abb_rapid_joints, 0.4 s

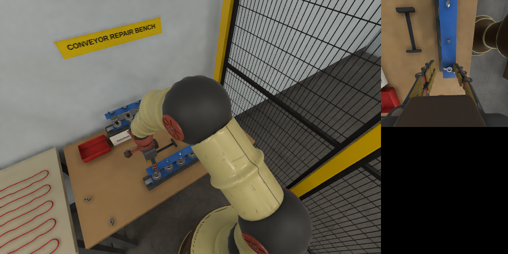R joints -27 8 36 99 0 37 101, 479 225 148, -1 0 -100, -96 -27 1, 51. Torso joints 272. Base. Camera 51 168 937, 59 -19 -79, -30 -95 0
MoveAbsJ [-26.8,8.2,36.4,98.7,0.3,36.9,101.1], vmax, fine, tool0;
g_MoveTo 51.4;
Set_torso [272.4];
Set_base [0.0,0.0,0.0];

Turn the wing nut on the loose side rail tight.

MoveAbsJ [-29.4,8.3,36.4,98.2,0.3,36.9,103.9], vmax, fine, tool0;
g_MoveTo 50.5;
Set_base [0.0,-0.1,0.0];
